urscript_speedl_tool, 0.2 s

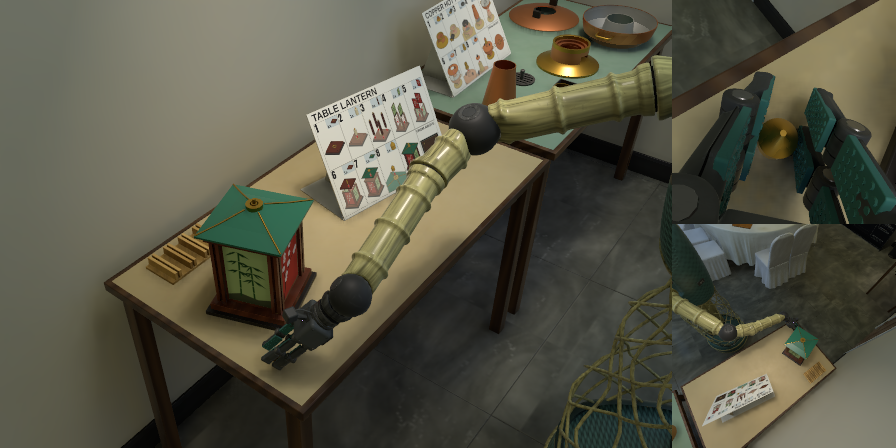R -139 1189 1032, -69 72 -2, -3 0 100, 26. Base. Camera 1222, -1 63 78, 100 1 0

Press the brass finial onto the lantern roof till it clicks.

speedl(in_tool([0.073, 0.025, -0.139, 0.00, 0.00, 0.00]), a=5)
rq_move(255)
set_base([0.000, 0.000, 0.00])
